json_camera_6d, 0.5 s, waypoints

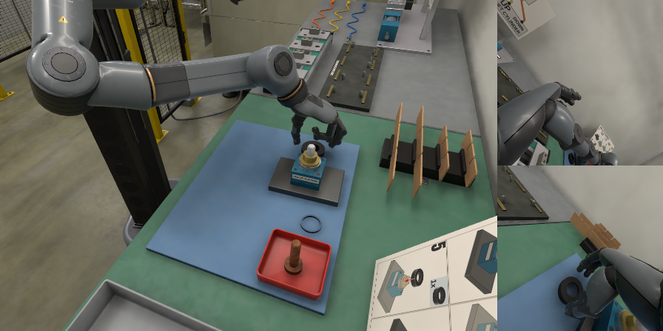R 156 -63 733, 4 72 70, 100 0 -5, 64, tips 17 7 124, 27 87 125, 6 87 125, -13 41 67. L 90 -577 927, -6 56 -83, -100 -2 6, 96, tips 17 13 122, 29 -106 124, 6 -107 125, -18 -107 121. Base. Camera 1379, -3 -72 -69
{"right": {"position": [0.156, -0.063, 0.733], "rotation": [0.038, -0.696, 0.717, 0.999, 0.001, -0.052], "gripper": 0.064, "thumb": [0.017, 0.007, 0.124], "index": [0.027, 0.087, 0.125], "middle": [0.006, 0.087, 0.125], "ring": [-0.013, 0.041, 0.067]}, "left": {"position": [0.090, -0.577, 0.927], "rotation": [-0.021, -0.827, -0.561, -0.998, -0.018, 0.064], "gripper": 0.096, "thumb": [0.017, 0.013, 0.122], "index": [0.029, -0.106, 0.124], "middle": [0.006, -0.107, 0.125], "ring": [-0.018, -0.107, 0.121]}, "base": [0.000, 0.000, 0.000]}

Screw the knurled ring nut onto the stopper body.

{"right": {"position": [0.158, -0.043, 0.752], "rotation": [0.038, -0.690, 0.723, 0.999, 0.001, -0.052], "gripper": 0.063, "thumb": [0.017, 0.006, 0.124], "index": [0.027, 0.087, 0.125], "middle": [0.006, 0.087, 0.125], "ring": [-0.013, 0.041, 0.067]}, "left": {"position": [0.090, -0.577, 0.927], "rotation": [-0.021, -0.827, -0.561, -0.998, -0.018, 0.064], "gripper": 0.096, "thumb": [0.017, 0.013, 0.122], "index": [0.029, -0.106, 0.124], "middle": [0.006, -0.107, 0.125], "ring": [-0.018, -0.107, 0.121]}, "base": [0.000, 0.000, 0.000]}
